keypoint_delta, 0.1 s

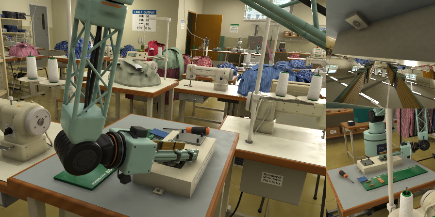R 84 343 733, 76 25 60, -61 0 79, 49. Base. Camera 417, 2 28 96, 100 -5 0

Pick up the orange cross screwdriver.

R498482508503501491507502494
